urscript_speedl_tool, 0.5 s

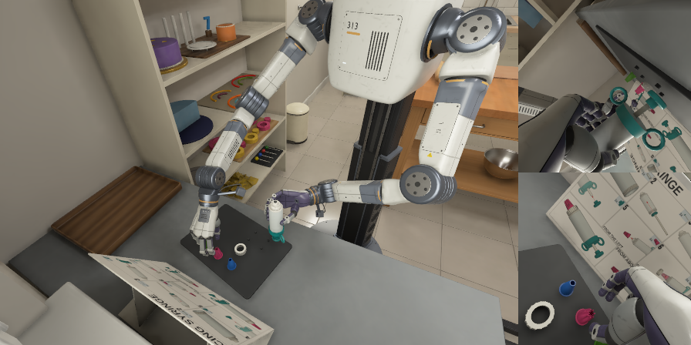R -194 708 504, 0 100 0, -23 -1 -97, 42, tips 15 18 125, 23 75 126, 6 75 125, -10 40 66, -21 39 60. L 11 659 556, -55 -4 -83, 83 -5 -55, 36, tips 15 -20 124, 21 -71 125, 4 -71 125, -12 -71 121, -28 -68 109. Camera 787, -4 64 77, 100 6 0

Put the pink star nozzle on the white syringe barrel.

speedl(in_tool([0.004, -0.004, 0.061, 0.00, 0.00, 0.00]), a=5) # right
rq_move(144) # right
set_thumb([0.000, 0.000, 0.000]) # right
set_index([0.000, 0.000, 0.000]) # right
set_middle([0.000, 0.000, 0.000]) # right
set_ring([0.000, 0.000, 0.000]) # right
set_little([0.000, 0.000, 0.000]) # right
speedl(in_tool([0.000, 0.000, 0.000, 0.00, 0.00, 0.00]), a=5) # left
rq_move(199) # left
set_thumb([0.000, 0.000, 0.000]) # left
set_index([0.000, 0.000, 0.000]) # left
set_middle([0.000, 0.000, 0.000]) # left
set_ring([0.000, 0.000, 0.000]) # left
set_little([0.000, 0.000, 0.000]) # left
